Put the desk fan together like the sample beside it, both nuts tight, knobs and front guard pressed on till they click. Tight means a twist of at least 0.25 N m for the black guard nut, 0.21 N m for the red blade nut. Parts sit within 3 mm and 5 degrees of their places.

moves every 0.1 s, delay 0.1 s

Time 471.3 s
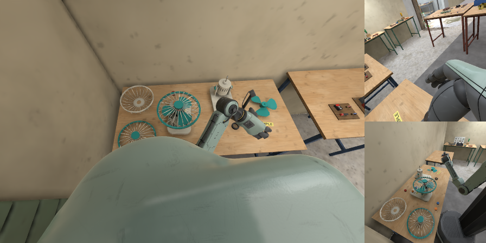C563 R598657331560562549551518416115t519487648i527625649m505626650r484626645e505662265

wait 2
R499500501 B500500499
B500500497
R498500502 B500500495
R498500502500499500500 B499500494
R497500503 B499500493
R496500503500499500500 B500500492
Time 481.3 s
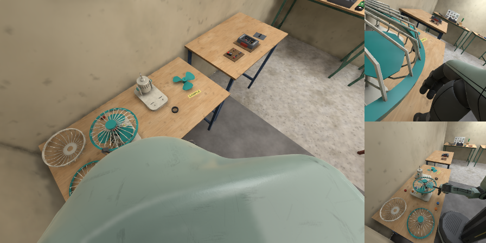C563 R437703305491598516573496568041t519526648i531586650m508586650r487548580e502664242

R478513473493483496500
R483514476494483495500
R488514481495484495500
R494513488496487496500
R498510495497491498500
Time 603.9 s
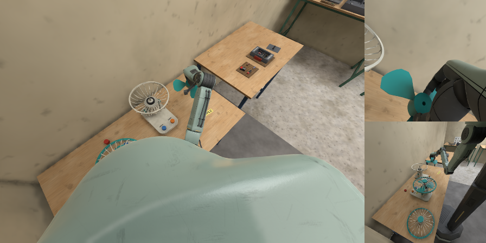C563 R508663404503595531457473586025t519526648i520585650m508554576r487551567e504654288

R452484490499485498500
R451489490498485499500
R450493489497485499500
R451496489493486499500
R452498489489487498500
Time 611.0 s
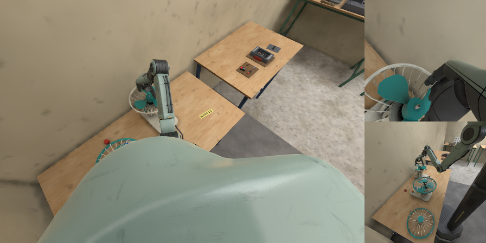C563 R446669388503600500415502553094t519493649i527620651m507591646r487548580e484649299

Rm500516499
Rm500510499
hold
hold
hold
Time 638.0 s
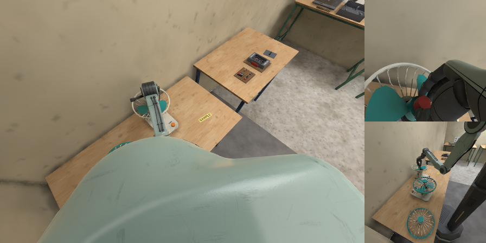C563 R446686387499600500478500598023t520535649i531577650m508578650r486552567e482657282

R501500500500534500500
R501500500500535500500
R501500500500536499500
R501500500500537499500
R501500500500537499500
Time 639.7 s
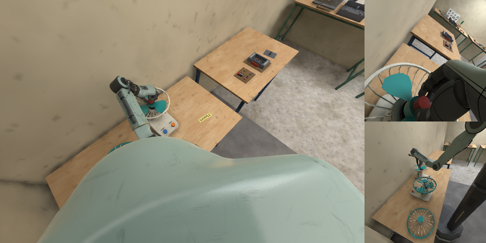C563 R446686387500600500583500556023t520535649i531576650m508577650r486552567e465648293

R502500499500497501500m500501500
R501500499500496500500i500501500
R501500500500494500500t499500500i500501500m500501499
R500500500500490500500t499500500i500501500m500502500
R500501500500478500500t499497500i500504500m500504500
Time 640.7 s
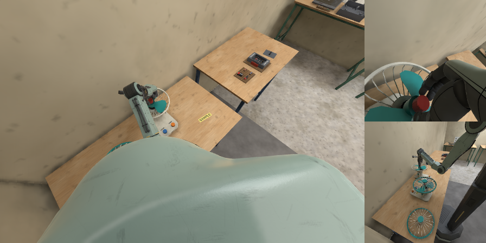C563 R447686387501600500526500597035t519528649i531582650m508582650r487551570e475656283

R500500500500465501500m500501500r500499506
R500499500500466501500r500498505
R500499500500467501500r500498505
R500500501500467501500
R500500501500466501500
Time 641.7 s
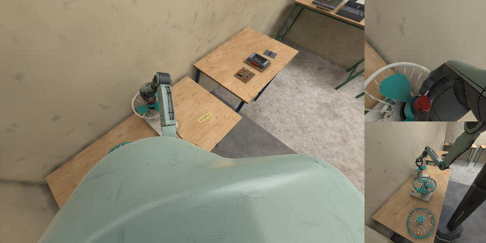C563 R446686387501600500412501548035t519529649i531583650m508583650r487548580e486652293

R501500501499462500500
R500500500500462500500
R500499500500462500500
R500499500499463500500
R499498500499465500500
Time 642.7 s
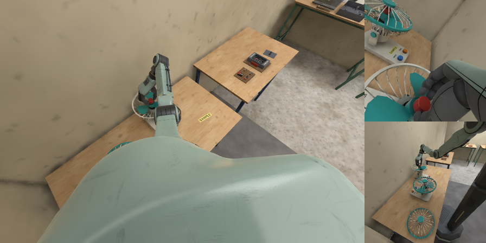C563 R447686387500600500413500451035t519529649i531583650m508583650r487548580e482629322

R500501501t500505500i500495500m500496500
R500501501500501500500t500508500i500492500m500492500
R500500500500504500500t500510500i500490500m500490500
R500499499500510500500t500503499i499499499m500499499
R500500500500516500500t501510497i499498499m499497498r500500497
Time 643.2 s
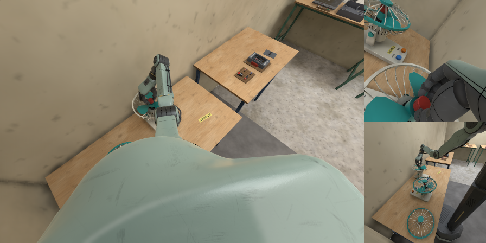C563 R447686387500600500411500455025t519533650i532576651m509578651r487548580e483630321

R501500500500526500500t503518494i498495497m499494496r500500496
R500500500500534500500t503518495i499493498m499492497
R499500500501537500500t502518495i499490498m500490497r500500497
R499499499501537500500r500500497
R500499500500537500500r500500497
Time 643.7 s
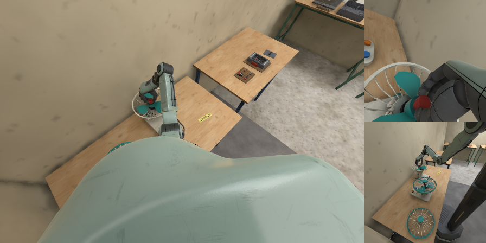C563 R447686387501600500401501511023t520536648i531577650m508578650r487548575e486643307

R500500500500537500500r500501497
R500500500501537500500i498492497r500501497
R500500500501537500500
R500500500500536500500r500501497
R500500500500535500500
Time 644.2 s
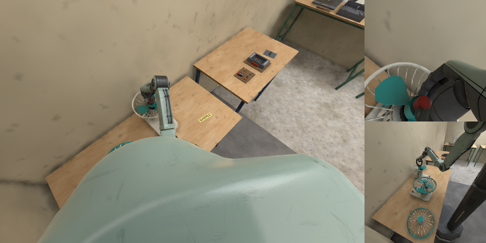C563 R447686387500600500432500574023t520535648i531577650m508578650r487549570e485654289

R500500500500534500500
R500500500500534500500r500502498
R500500500500534499500
R500500500500534499500
R501500501500534500500
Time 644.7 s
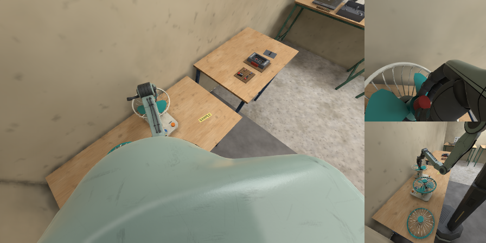C563 R446686387500600500492500600023t520535648i531577650m508578650r486552567e481657281

R501500500500535500500
R501500500500536499500
R501500501500537499500
R501500500500537500500
R501499500500537500500
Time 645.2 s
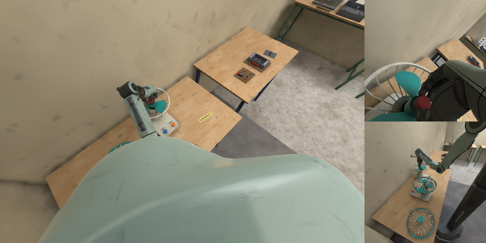C563 R446687387499600500557500582023t520535649i531577650m508577650r487552567e472654285

R501499500499531499500
R501499500499517499500
hold
Rt500519495
hold
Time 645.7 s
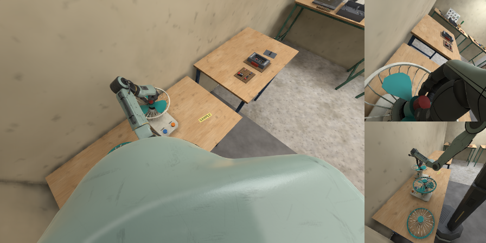C563 R446686387500600500583500556023t520535649i531577650m508577650r487552567e465648293

R501499500500500500500
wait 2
R501499499
Rt500513497i499494499m500494498
Rt500504499i500498499m500498499
R502500500500498501500t500499500i500501500m500501500
R501500500500497501500
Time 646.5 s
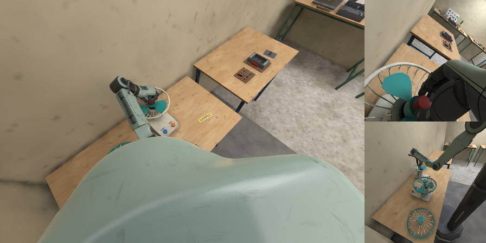C563 R446686387501600500583500556024t520534649i531577650m508578650r487552567e465648293

R501500500500496500500i500501500m500501500
R501500500500493500500t499500500i500501500m500501500
R500500500500489500500t499498500i500504500m500504500
R500500500500477500500t499497499
R501500500500466501500t499497499i500502500
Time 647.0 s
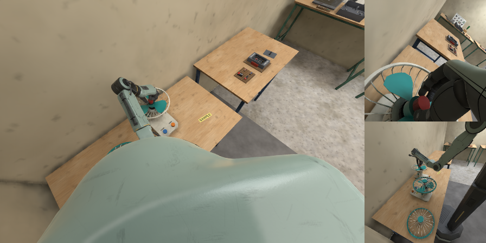C563 R446686387500600500576500565029t520531649i531579650m508580650r487552567e467650291

R501500499500462501500r500498504
R500500499500462501500t499500500i500501500r500498506
R500500500501463501500t500501500r500499506
R500500500501464501500r500499507
R500500500500465500500r500499506
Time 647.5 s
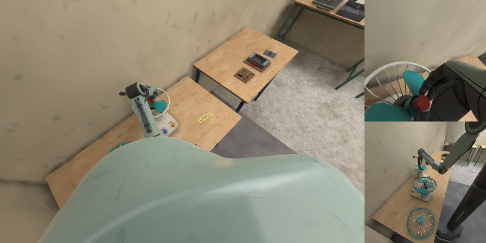C563 R446686387500600499518501598034t519529648i531582650m508583650r487550572e477656282

R500499500500466500500r500498505
R500499500500467501500i499500500r500499503
R500500500500467501500
R500500501500466501500
R500499501500466501500
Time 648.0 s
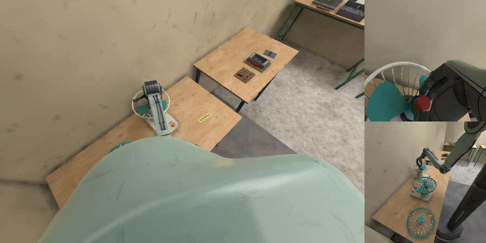C563 R447687387501600500455501589034t520529648i531583650m508583650r487548580e483657283

R501499500500465501500
R501500500500464501500
R500500500499463501500
R500499501499461500500
R500499501499461500500
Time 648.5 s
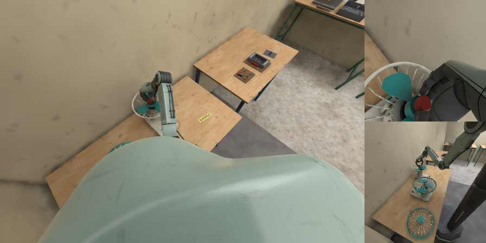C563 R447687387500600500409500540034t520529648i530583650m508583650r487548580e486650297

R500500500499462500500
R500499500499462500500
R500499500500463500500
R499499500500466500500
R499499500499479500500
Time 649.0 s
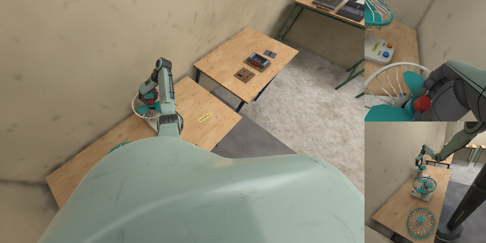C563 R447687387500600500405500468034t520529648i530583650m508583650r487548580e484635317

hold
hold
hold
Rt500501500i500499500m500498500
R500500500501500500500t500504500i500495500m500495500
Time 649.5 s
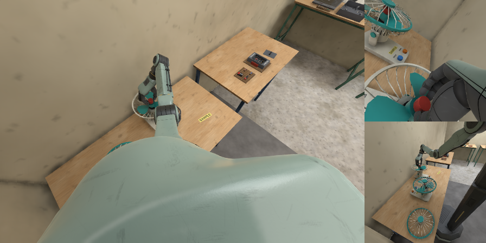C563 R447686387500600500413500451034t520529648i530583650m508583650r487548580e482629322

R500500500501501500500t500508500i500492500m500492500
R500500499500504500500t500510500i500490500m500495500
R500500499500510500500t500501500i500501500m500499499
R500501500500516500500t501507498i500499499m500496498r500500497
R500501500500526500500t503514496i499496498m499493497r500500496
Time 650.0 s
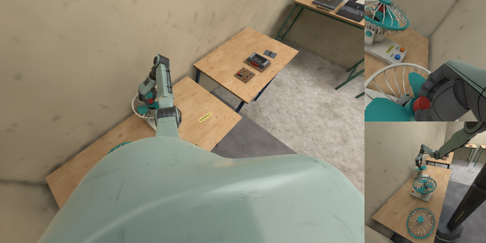C563 R447686387500600500409500458026t519533649i531577651m508578650r487548580e483632319

R500500500500534500500t503518495i499493498m499491497
R500500499500537500500t503519494i499490497m499489496r500500496
R500500499501537500500t502518495
R500500499501537500500r500500497
R500500500500538500500r500501497
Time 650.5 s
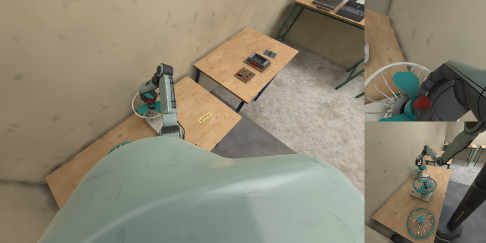C563 R447686387501600500402501518023t520535648i531577650m507577650r487548574e486646303

R500500500500538500500
R500500499501537500500r500501497
R500500500501536500500
R500500500500535500500r500501497
R500500500500534499500
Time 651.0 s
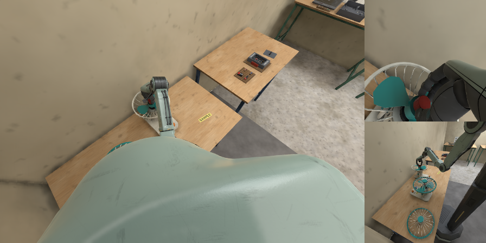C563 R447686387500600499438500578023t520535648i531577650m507577650r487550570e485655287

R500500500501534499500
R500500500501534499500r500502499
R500500500500534500500
R500500500500534500500
R500500500500535499500
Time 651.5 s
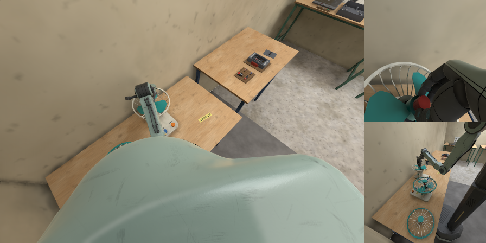C563 R447687387500600499498501600023t520535648i532577650m507577650r487552567e480657281

R500500500500536499500
R501500500500536500500
R501500500500537500500
R501500500500538499500
R501500500500531499500
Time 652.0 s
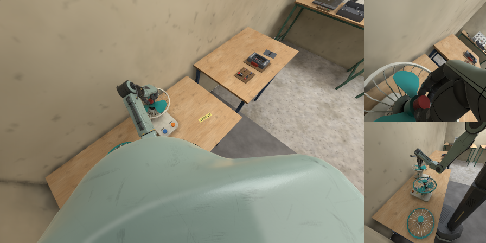C563 R446687387499600500563501578023t520535648i532577650m507576649r487552567e470652288

R501500500500516499500i497490497m501492497
hold
hold
R501500500500500500500
hold
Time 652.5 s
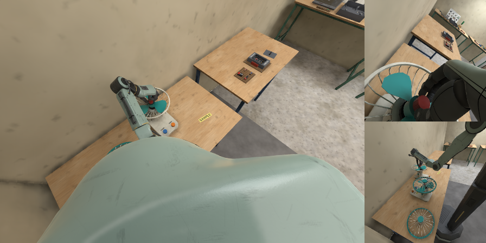C563 R446687387500600500582500557023t521534648i530577650m509576649r487552567e465648293

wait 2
Rt500518495i499491498
Rt500509498i499496499m500496499
Rt500499500i499500500m500500501
R501500500499498501500i500501500m500501500
R500500500499496501500
R500500500500493500500t499500500i500501500m500501500
